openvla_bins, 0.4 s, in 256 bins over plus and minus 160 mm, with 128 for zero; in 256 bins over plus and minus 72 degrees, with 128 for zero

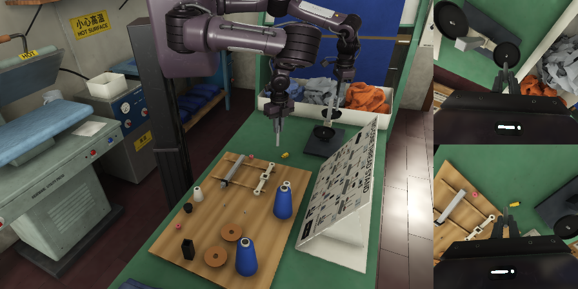R 247 -62 1114, 10 82 57, 90 -31 29, 11. L 535 -221 1205, 9 82 57, 3 -57 82, 11. Base. Camera 756, -9 -82 -57

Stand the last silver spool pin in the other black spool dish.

128 128 128 128 128 128 0 116 129 131 128 128 128 0 128 128 128
